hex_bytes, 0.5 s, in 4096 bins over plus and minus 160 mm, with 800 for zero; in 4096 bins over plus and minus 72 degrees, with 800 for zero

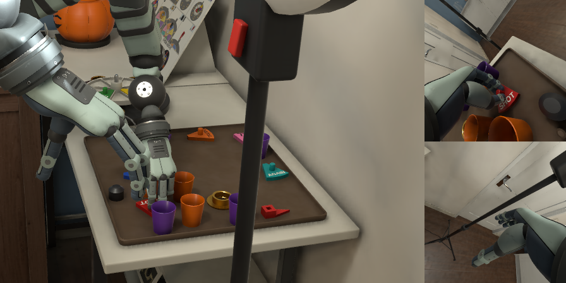R -100 351 619, 0 100 0, 100 0 -9, 81, tips 13 -10 103, 18 89 104, 3 90 105, -11 90 102. L -67 680 1118, 0 100 1, -35 -1 94, 4, tips 12 -31 104, 20 -47 105, 5 -48 105, -8 -34 53. Base. Camera 707, 3 44 90, 100 -6 0

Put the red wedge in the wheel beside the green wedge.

8008008008008008000008008008008008008008008008008008008007F68076D8800800800FFF8037F27FE8008008008008008008007FF7DF800800800
